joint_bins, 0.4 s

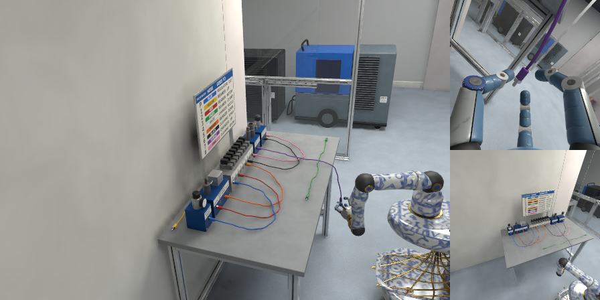R joints -26 78 -7 110 -89 82 -90, 471 -127 602, 39 -92 0, -91 -39 13, 38, tips 0 -27 147, 23 13 147, -23 13 147. Torso joints 333. Base. Camera 384 1801 1928, 36 -82 -45, -93 -37 -7

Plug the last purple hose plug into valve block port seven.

131 128 125 128 124 125 128 67 128 128 128 128 128 128 128 128 128 128 128 128 128
